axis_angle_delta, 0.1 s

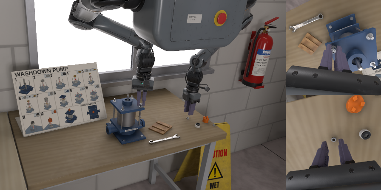R 350 -382 827, 0 0 -100, -100 0 0, 28. L 305 -49 959, 0 0 -100, 52 85 0, 12. Base. Camera -747 577 1570, 78 -47 -42, -48 -87 9

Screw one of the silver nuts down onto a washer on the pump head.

right position: 0.0 0.0 0.0
left position: 0.0 0.0 -0.4; rotation: -0.95 -0.06 0.30 0.1; gripper: 0.9
